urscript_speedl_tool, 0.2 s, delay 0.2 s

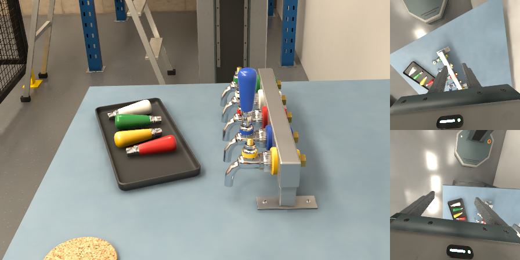R -164 110 1110, 0 100 0, 99 0 -11, 128. L 200 206 910, -3 100 -9, 95 1 -30, 46. Camera 471, -2 48 87, 100 4 0

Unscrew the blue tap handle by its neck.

speedl(in_tool([0.000, 0.000, 0.000, 0.00, 0.00, 0.00]), a=5) # right
rq_move(0) # right
speedl(in_tool([-0.191, 0.052, 0.123, 0.37, -0.63, 1.06]), a=5) # left
rq_move(162) # left
